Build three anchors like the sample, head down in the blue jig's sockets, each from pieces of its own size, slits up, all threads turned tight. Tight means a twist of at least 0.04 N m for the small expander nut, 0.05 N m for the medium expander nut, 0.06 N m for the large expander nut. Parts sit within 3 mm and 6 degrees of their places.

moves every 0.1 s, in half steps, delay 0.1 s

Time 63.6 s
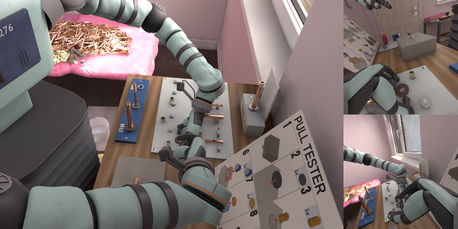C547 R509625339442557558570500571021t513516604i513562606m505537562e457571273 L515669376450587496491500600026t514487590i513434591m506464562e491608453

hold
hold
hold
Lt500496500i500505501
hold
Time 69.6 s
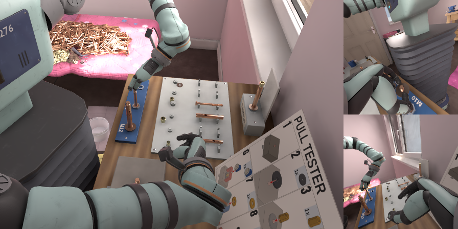C547 R509625339442557558570500571021t513516604i513562606m505537562e457571273 L478647411456588519542502591015t514480591i514443592m506463556e477575478

L497552500
L497560500
L497558500499500498500
L497552500t501498499i501504499
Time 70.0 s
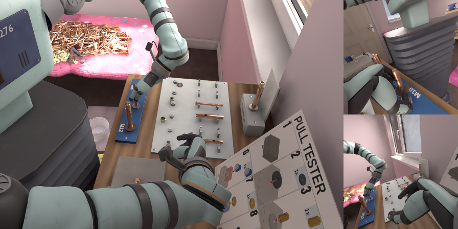C547 R509625339442557558570500571021t513516604i513562606m505537562e457571273 L478660412455588518542502591015t514480591i514443592m506463556e477586477

L498540497
L498524497t501496498i501505498m500500499
L497510500
L498504501t499498499i500504499
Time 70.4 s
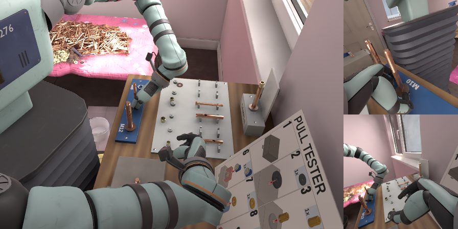C547 R509625339442557558570500571021t513516604i513562606m505537562e457571273 L478666411456588518542502591015t515480591i515443592m506463556e476592476

hold
Lm500501501
hold
hold
L497496500500502500500t500499499i501502499
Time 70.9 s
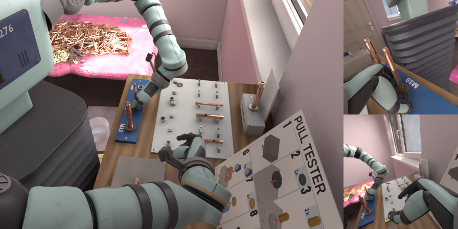C547 R509625339442557558570500571021t513516604i513562606m505537562e457571273 L478667411456588518542502591014t515480591i514443592m506463556e476592476

L497496500500506500500t501500500i500501500m500499499
L497498500500508500500t500501500i500499500
L498498497500508500500t499502500i499498500
L498496497500508500500t499503500i499497500
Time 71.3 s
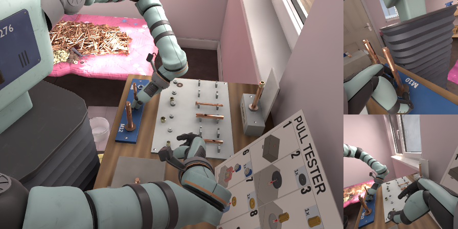C547 R509625339442557558570500571021t513516604i513562606m505537562e457571273 L478667412457588520546502589015t515481591i514443592m506463556e477593475

L497496500500508500500t499504500i499495500m500500501
L500492497t498507500i499492499m500501504
L505484494t499505500
L518470487m500500504
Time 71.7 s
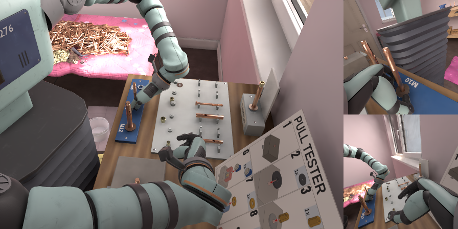C547 R509625339442557558570500571021t513516604i513562606m505537562e457571273 L479666411457588522549502587024t514486591i513436592m506463558e478593474

L530454481m500500503
L530436481
L526422484m500500502
L513410491
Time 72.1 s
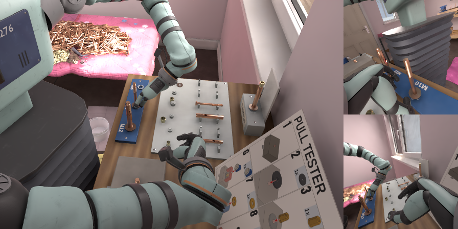C547 R509625339441557558570500571021t513516604i513562606m505537562e457571273 L485655407458588522549502587027t514488591i513433591m506463562e483586473

L502402496
L497402500
L497408500
L497430500
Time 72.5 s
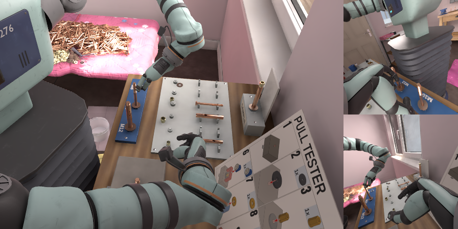C547 R509625339441557558570500571021t513516604i513562606m505537562e457571273 L487634407458588522549502587027t514488591i513433591m506463563e483572474

L497452500
L497474500
hold
hold
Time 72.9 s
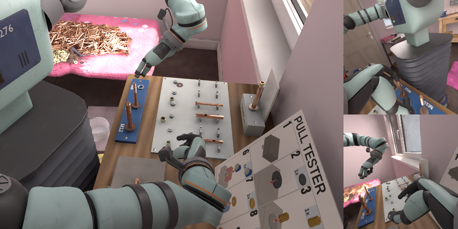C547 R509625339441557558570500571021t513516604i513562606m505537562e457571273 L487626407458588522549502587027t514488591i513433591m506463563e482567475

hold
L497498500502500499500
L502502499505498497500
L510508497508492494500
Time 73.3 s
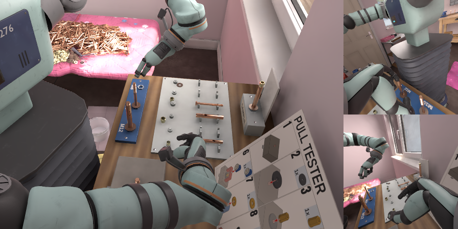C547 R509625339442557558570500571021t513516604i513562606m505537562e457571273 L487627407458588523549500587027t514488591i513433591m506463563e482567474

L520514498513486488500e509498496
L530520498519480482500e509492496
L542524497520474476500e510492493
L554526496521470470500e510492493
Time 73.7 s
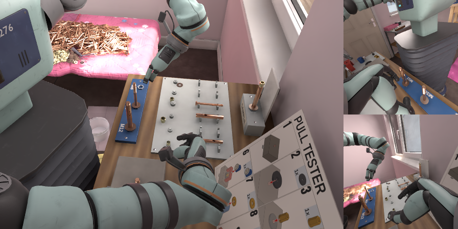C547 R509625339441557558570500571021t513516604i513562606m505537562e457571273 L494632406465589529534484592027t514488591i513433591m506463563e484566473

L566526497520466463500e513492488
L580524494519460457500e512486489
L592516491512456452500e512486489
L602506488506456447500e514484485
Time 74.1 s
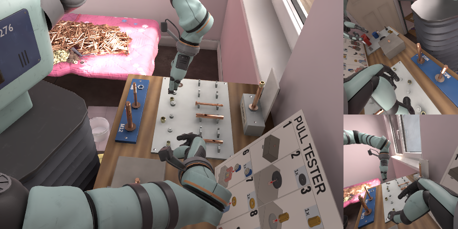C547 R509625339441557558570500571021t513516604i513562606m505537562e457571273 L513638405483593533499466594027t514488591i513433591m506463563e486564471

L610492485499460444500e514476485
L612478481490464441500e511478487
L609460473480470441500e507478490
L602444467471480442500e508476487
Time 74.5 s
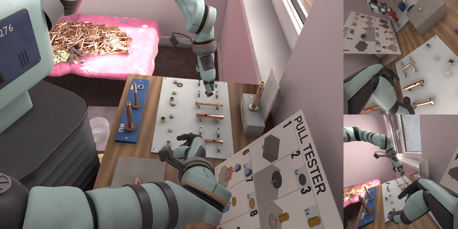C547 R509625339442557558570500571021t513516604i513562606m505537562e457571273 L539634401514595526460481590027t514488591i513433591m506463563e489559468

L590432460468492445500e506474488
L569424455465504451500e503474490
L547422452466514460500e503478490
L525426453469524468500e501476492
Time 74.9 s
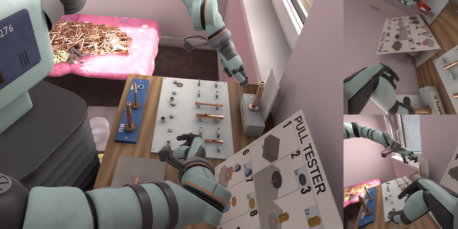C547 R509625339442557558570500571021t513516604i513562606m505537562e457571273 L556619391547588502461518590027t514488591i513433591m506463563e489553466

L504436458476530477500e500476493
L486450466483536487500e497476495
L474466477492536496500
L466482490502536503500e497480495
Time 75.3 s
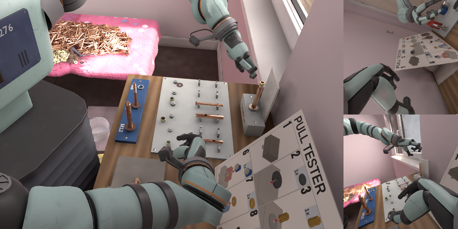C547 R509625339441557558570500571021t513516604i513562606m505537562e457571273 L554608383553582478486534593027t514488591i513433591m506463563e488547465

L462494502510532507500e497482495
L462506515517526510500e494484499
L464510526521522512500e493484500
L469514532524516513500e494486499
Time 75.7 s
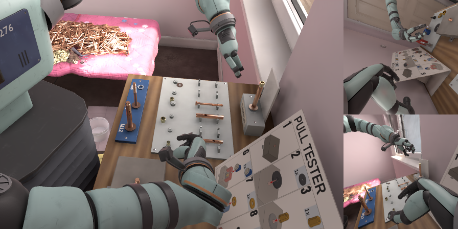C547 R509625339442557558570500571021t513516604i513562606m505537562e457571273 L547610386542588477504523597027t514488591i513433591m506463563e486543466

L476516535524510513500
L481512536524508513500
L486510535521504509500
L488508528519502506500
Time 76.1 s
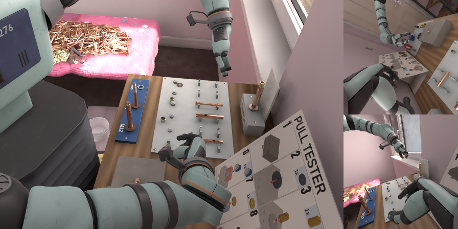C547 R509625339441557558570500571021t513516604i513562606m505537562e457571273 L542614394533594491509507599027t514488591i513433591m506463563e484541466

L491504521513500505500
L494500512510500503500
hold
L497496500
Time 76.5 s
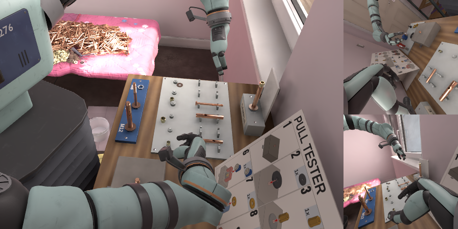C547 R509625339442557558570500571021t513516604i513562606m505537562e457571273 L541615398531595498509500600027t514488591i513433591m506463563e484540466

hold
hold
L496508498t500495500i500504500
L496524498i500505500
L497546500e520522493
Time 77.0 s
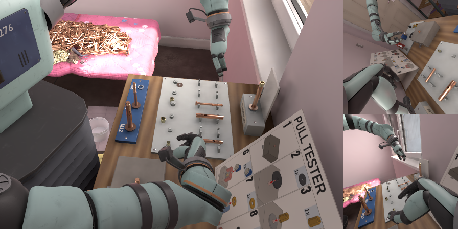C547 R509625339442557558570500571021t513516604i513562606m505537562e457571273 L541618398531595498509500600023t514485591i513436592m506463563e485541465

L497564500i501505500e526532491
L496576501e531534485
L497580500t500499500
L496580498t500498500i500501500
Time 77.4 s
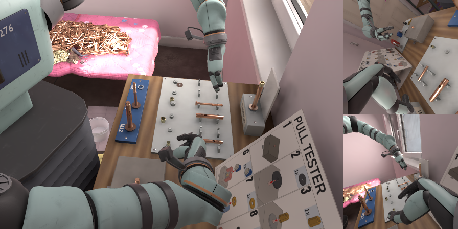C547 R509625339442557558570500571021t513516604i513562606m505537562e457571273 L542635398530595498509500600018t514483591i514441592m506463563e491548463

L494580499t500500499i500501500
L496578501t500498499i500503499m500500499
L497570500i499500500m499500500
L497552500i500501500
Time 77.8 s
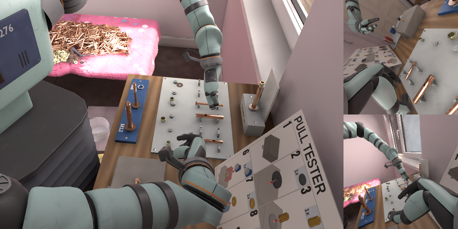C547 R509625339442557558570500571021t513516604i513562606m505537562e457571273 L541653398530595498509500600015t513481590i514443591m505463562e497559460

L497532500i500498500
L494514499i500499500
hold
hold
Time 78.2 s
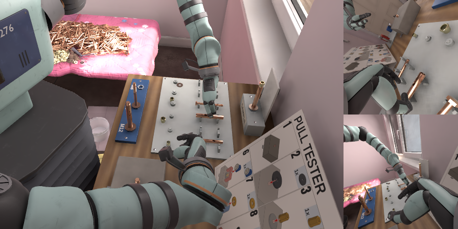C547 R509625339442557558570500571021t513516604i513562606m505537562e457571273 L541658398531595498509500600015t513480590i514441591m505463562e498563459

hold
L500502500
L500510500
L497518500
L497524500499498498500
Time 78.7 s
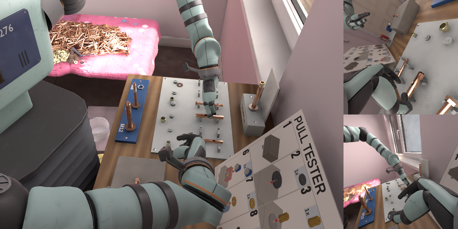C547 R509625339442557558570500571021t513516604i513562606m505537562e457571273 L541660398531595497509500600015t513480590i514441591m505463562e498565459

L498526501
L497522500
L497512500500500500500
hold
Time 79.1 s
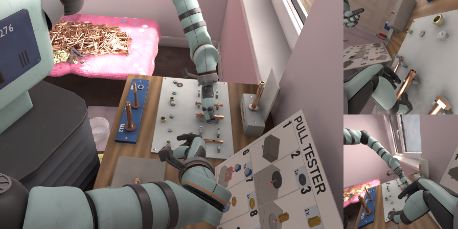C547 R509625339442557558570500571021t513516604i513562606m505537562e457571273 L541666398531595497508500600015t513480590i514441591m505463562e499570459

L499498498
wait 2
Lt501498500i500502500m501500500
Lt501496500i500505500
hold
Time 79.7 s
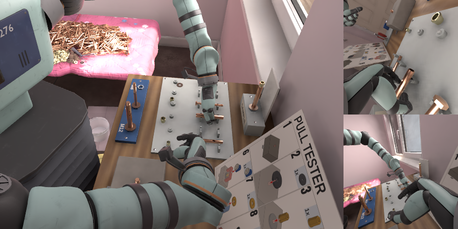C547 R509625339442557558570500571021t513516604i513562606m505537562e457571273 L542666398531595497508500600014t514479590i514442591m505463562e499570459

Lt501497500i501505500
Lt500498500i500505500
Lt500498500i500505500
Lt500498500i501505500
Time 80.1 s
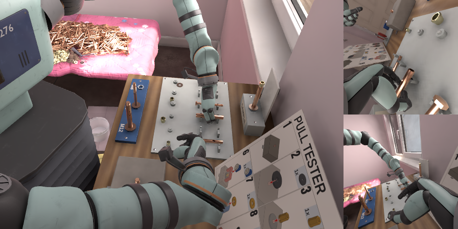C547 R509625339442557558570500571021t513516604i513562606m505537562e457571273 L542666398531595497508500600007t515475590i515449592m506463562e499570459

Lt500497500i501505500
Lt500501500i500501500
Lt500498499i500502498m500500499
Lt500496498i500503497m500500497
